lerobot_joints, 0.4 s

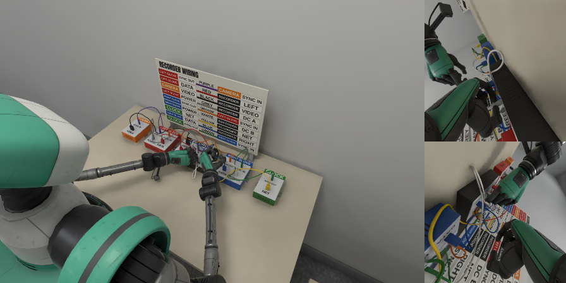R joints 15 23 -33 94 0 -5 -61, 598 -85 146, 99 -13 -7, 13 99 0, 11, tips 17 29 107, 17 66 108, 6 43 74, -10 40 66, -21 39 60. L joints 25 24 -45 78 -34 4 -15, 609 60 69, 98 2 -22, -2 100 -1, 0, tips 18 -35 106, 21 -56 108, 7 -46 63, -10 -43 56, -22 -42 51. Torso joints 318. Base. Camera -26 -421 917, 61 36 -70, 50 -87 -1
{"right_j1.pos": 14.8, "right_j2.pos": 23.4, "right_j3.pos": -32.8, "right_j4.pos": 93.7, "right_j5.pos": 0.0, "right_j6.pos": -4.8, "right_j7.pos": -61.5, "right_grip.pos": 12, "right_thumb_x.pos": 17.1, "right_thumb_y.pos": 28.6, "right_thumb_z.pos": 106.7, "right_index_x.pos": 17.3, "right_index_y.pos": 66.0, "right_index_z.pos": 108.1, "right_middle_x.pos": 5.8, "right_middle_y.pos": 43.5, "right_middle_z.pos": 74.2, "right_ring_x.pos": -9.8, "right_ring_y.pos": 40.0, "right_ring_z.pos": 66.2, "right_little_x.pos": -21.1, "right_little_y.pos": 38.9, "right_little_z.pos": 59.7, "left_j1.pos": 24.8, "left_j2.pos": 24.4, "left_j3.pos": -44.9, "left_j4.pos": 77.6, "left_j5.pos": -34.3, "left_j6.pos": 3.6, "left_j7.pos": -15.1, "left_grip.pos": 1, "left_thumb_x.pos": 17.9, "left_thumb_y.pos": -35.2, "left_thumb_z.pos": 105.7, "left_index_x.pos": 20.8, "left_index_y.pos": -55.8, "left_index_z.pos": 108.2, "left_middle_x.pos": 6.6, "left_middle_y.pos": -45.5, "left_middle_z.pos": 63.0, "left_ring_x.pos": -10.2, "left_ring_y.pos": -43.1, "left_ring_z.pos": 55.6, "left_little_x.pos": -22.1, "left_little_y.pos": -41.6, "left_little_z.pos": 50.6, "t1.pos": 318.1, "forward.pos": 0.0, "left.pos": 0.0, "turn_left.pos": 0.0}

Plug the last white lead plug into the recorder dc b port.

{"right_j1.pos": 14.9, "right_j2.pos": 23.4, "right_j3.pos": -32.8, "right_j4.pos": 93.6, "right_j5.pos": 0.1, "right_j6.pos": -4.6, "right_j7.pos": -61.4, "right_grip.pos": 11, "right_thumb_x.pos": 17.2, "right_thumb_y.pos": 28.8, "right_thumb_z.pos": 106.7, "right_index_x.pos": 17.2, "right_index_y.pos": 65.3, "right_index_z.pos": 107.8, "right_middle_x.pos": 6.2, "right_middle_y.pos": 43.0, "right_middle_z.pos": 73.9, "right_ring_x.pos": -9.9, "right_ring_y.pos": 40.1, "right_ring_z.pos": 66.0, "right_little_x.pos": -20.8, "right_little_y.pos": 38.9, "right_little_z.pos": 59.8, "left_j1.pos": 23.7, "left_j2.pos": 23.8, "left_j3.pos": -43.9, "left_j4.pos": 77.1, "left_j5.pos": -34.7, "left_j6.pos": 4.3, "left_j7.pos": -15.9, "left_grip.pos": 0, "left_thumb_x.pos": 21.2, "left_thumb_y.pos": -53.5, "left_thumb_z.pos": 95.9, "left_index_x.pos": 22.7, "left_index_y.pos": -37.7, "left_index_z.pos": 95.9, "left_middle_x.pos": 6.7, "left_middle_y.pos": -45.0, "left_middle_z.pos": 62.5, "left_ring_x.pos": -10.3, "left_ring_y.pos": -43.3, "left_ring_z.pos": 55.4, "left_little_x.pos": -21.7, "left_little_y.pos": -41.6, "left_little_z.pos": 50.9, "t1.pos": 318.0, "forward.pos": 0.0, "left.pos": 0.0, "turn_left.pos": 0.0}
